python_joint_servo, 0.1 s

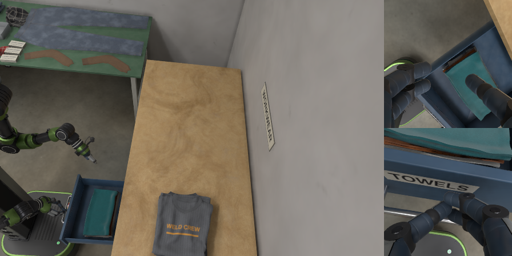R joints -50 -37 111 16 -29 99, 291 -55 747, 64 1 -77, 21 -96 16, 0, tips 0 -4 144, 12 4 147, -12 6 146. L joints 2 -17 136 26 -74 139, 435 187 943, 24 1 -97, 75 -63 18, 41, tips 0 30 146, 12 -28 147, -12 -28 147. Torso joints 641. Base. Camera 885 -568 2432, 6 57 -82, 99 3 10
right.servo_j([-0.866, -0.638, 1.933, 0.277, -0.514, 1.732])
right.gripper.move(0.000)
right.move_thumb(0.000, -0.004, 0.144)
right.move_index(0.012, 0.004, 0.147)
right.move_middle(-0.012, 0.006, 0.146)
left.servo_j([0.039, -0.289, 2.367, 0.461, -1.300, 2.418])
left.gripper.move(0.041)
left.move_thumb(0.000, 0.030, 0.146)
left.move_index(0.012, -0.028, 0.147)
left.move_middle(-0.012, -0.028, 0.147)
torso.move(0.641)
base.move(0.000, 0.000, 0.000)

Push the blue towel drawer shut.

right.servo_j([-0.828, -0.626, 1.925, 0.323, -0.523, 1.662])
right.move_thumb(0.000, -0.003, 0.144)
right.move_index(0.012, 0.002, 0.146)
right.move_middle(-0.012, 0.005, 0.146)
